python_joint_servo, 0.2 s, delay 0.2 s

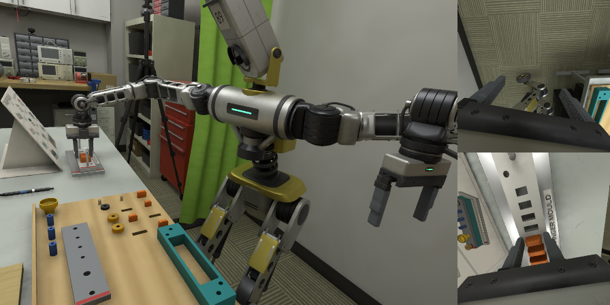R joints 56 92 -71 78 -85 75 -90, 324 -609 46, 0 0 -100, -97 25 0, 40. L joints 81 128 -64 133 -73 99 -113, 170 450 206, 0 0 -100, 86 -51 0, 110. Torso joints 311. Base. Camera 743 481 441, -74 -60 -30, -65 75 11
right.servo_j([0.977, 1.614, -1.245, 1.369, -1.491, 1.312, -1.566])
right.gripper.move(0.040)
left.servo_j([1.406, 2.230, -1.114, 2.314, -1.274, 1.734, -1.970])
left.gripper.move(0.110)
torso.move(0.311)
base.move(0.000, 0.000, 0.000)

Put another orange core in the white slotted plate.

right.servo_j([1.037, 1.669, -1.141, 1.475, -1.511, 1.471, -1.500])
